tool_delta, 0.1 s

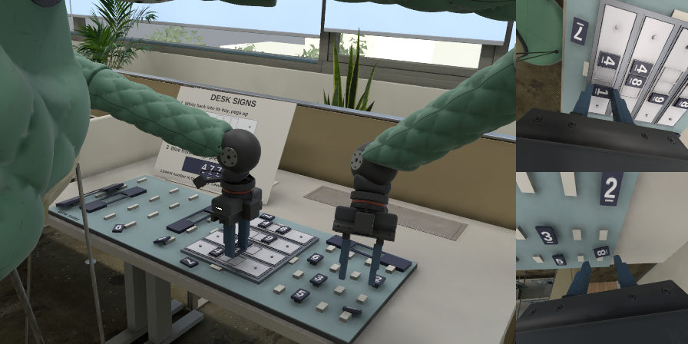R 197 483 810, -15 88 -44, 95 0 -31, 42. L -29 502 941, 0 100 0, 59 0 81, 33. Camera 560, 1 34 94, 100 -3 0

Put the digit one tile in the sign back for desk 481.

R500501500 L500500503500500499494
